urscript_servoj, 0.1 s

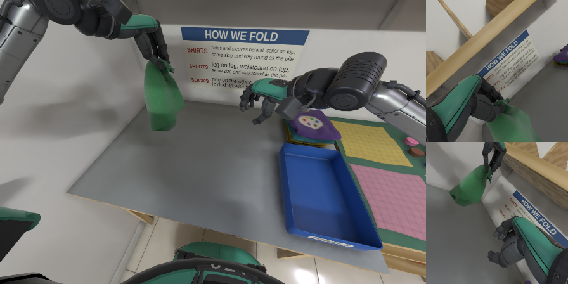R joints 66 52 -53 129 57 -61 30, 466 -40 280, 24 21 -95, 70 64 32, 36, tips 15 21 125, 21 72 126, 4 72 125, -13 73 121, -28 75 109. L joints 63 63 -29 119 65 -70 27, 534 217 385, 35 -13 -93, -88 30 -38, 4, tips 16 -30 125, 21 -51 126, 3 -49 126, -13 -47 122, -27 -49 109. Torso joints 264. Base. Head 9 43. Camera 126 13 534, 65 11 -75, 15 -99 -2
servoj([1.1557, 0.9109, -0.9308, 2.2480, 0.9969, -1.0651, 0.5169]) # right
rq_move(160) # right
set_thumb([0.015, 0.021, 0.125]) # right
set_index([0.021, 0.072, 0.126]) # right
set_middle([0.004, 0.072, 0.125]) # right
set_ring([-0.013, 0.073, 0.121]) # right
set_little([-0.028, 0.075, 0.109]) # right
servoj([1.0954, 1.0949, -0.5098, 2.0811, 1.1258, -1.2269, 0.4658]) # left
rq_move(244) # left
set_thumb([0.016, -0.030, 0.125]) # left
set_index([0.021, -0.051, 0.126]) # left
set_middle([0.003, -0.049, 0.126]) # left
set_ring([-0.013, -0.047, 0.122]) # left
set_little([-0.027, -0.049, 0.109]) # left
set_torso([0.264])
set_base([0.000, 0.000, 0.0000])
set_head([0.1514, 0.7511])

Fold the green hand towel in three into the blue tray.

rq_move(161) # right
set_thumb([0.015, 0.022, 0.125]) # right
set_ring([-0.013, 0.073, 0.122]) # right
servoj([1.0760, 1.1170, -0.4841, 2.1601, 1.1088, -1.2053, 0.5225]) # left
rq_move(255) # left
set_thumb([0.019, -0.066, 0.109]) # left
set_index([0.019, -0.031, 0.116]) # left
set_middle([0.005, -0.038, 0.120]) # left
set_ring([-0.013, -0.047, 0.121]) # left
set_little([-0.028, -0.049, 0.109]) # left
set_base([0.000, 0.000, -0.0001])
set_head([0.1490, 0.7503])
